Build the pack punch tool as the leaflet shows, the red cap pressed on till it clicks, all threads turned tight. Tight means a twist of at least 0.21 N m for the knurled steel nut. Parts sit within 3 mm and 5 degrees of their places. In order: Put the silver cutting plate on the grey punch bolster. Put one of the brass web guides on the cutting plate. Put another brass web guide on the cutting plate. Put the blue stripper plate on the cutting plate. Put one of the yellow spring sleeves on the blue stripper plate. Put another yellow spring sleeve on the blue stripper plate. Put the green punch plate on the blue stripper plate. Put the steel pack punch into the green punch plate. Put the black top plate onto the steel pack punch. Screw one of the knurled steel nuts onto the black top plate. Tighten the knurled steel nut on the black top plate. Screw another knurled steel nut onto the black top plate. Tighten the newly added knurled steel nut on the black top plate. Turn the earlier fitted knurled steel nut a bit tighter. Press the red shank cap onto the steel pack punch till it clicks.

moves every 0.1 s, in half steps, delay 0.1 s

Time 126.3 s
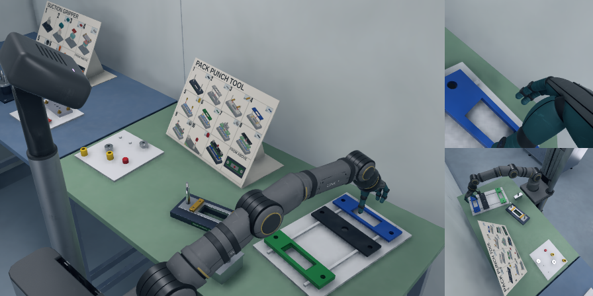C534 R607736527500600500580500560070t513498605i520580605m506581605e524690464

hold
R497498499
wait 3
R500500500
hold
hold
R496516501t500501500i500499500m500499500
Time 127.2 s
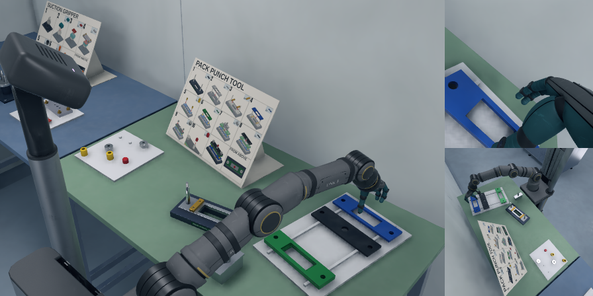C534 R607736527500600500580500560070t513498605i520580605m506581605e523689464

R494532502t500507501i499496501m500497500
R494544502t500501500i500499500m500499500
R498544501t500506501i500496501m500497500
R500538500t500497499i500502500m500501500
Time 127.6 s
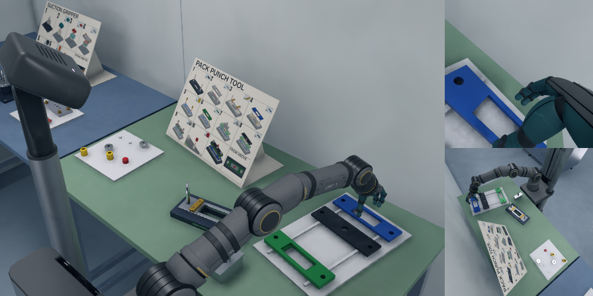C534 R606741527500600500580500560065t513501605i520578606m506579605e523689465

R500532500
R500524500
R500516500
R500508500
